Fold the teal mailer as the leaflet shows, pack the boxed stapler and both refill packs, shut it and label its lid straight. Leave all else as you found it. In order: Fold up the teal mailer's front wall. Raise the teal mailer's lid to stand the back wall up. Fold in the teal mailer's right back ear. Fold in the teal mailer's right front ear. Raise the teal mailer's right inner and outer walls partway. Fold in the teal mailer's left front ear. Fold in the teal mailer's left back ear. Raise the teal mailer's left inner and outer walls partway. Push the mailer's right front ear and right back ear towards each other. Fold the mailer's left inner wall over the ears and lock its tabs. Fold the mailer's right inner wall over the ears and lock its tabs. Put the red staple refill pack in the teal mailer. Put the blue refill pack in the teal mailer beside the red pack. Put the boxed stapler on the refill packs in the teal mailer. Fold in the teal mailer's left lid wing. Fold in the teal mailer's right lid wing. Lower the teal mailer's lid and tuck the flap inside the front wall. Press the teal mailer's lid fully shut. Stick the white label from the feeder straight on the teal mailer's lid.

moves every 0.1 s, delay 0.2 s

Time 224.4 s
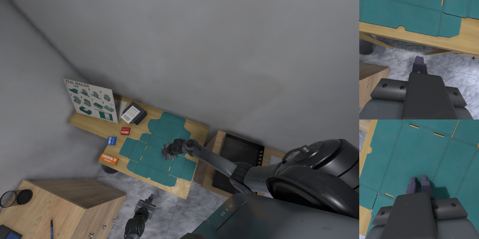C569 R469745281451587491481499598016e560652246 L455744221517587547594500465000e484642138 E463569

R515505488
R509506485
R504506481
R501506478
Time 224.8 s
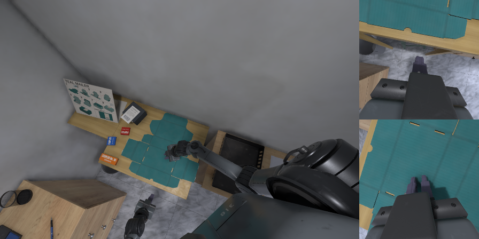C569 R473745279451587491482499598015e565652243 L455744221517587547594500465000e484642138 E463569

R498506476
R497506476
R496505476
R496505477
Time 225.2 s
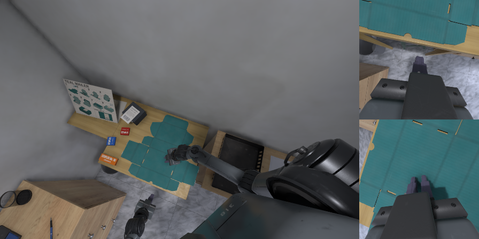C569 R474745273452587492482499598015e567651239 L455744221517587547594500465000e484642138 E463569

R497506479
R499505485
hold
hold
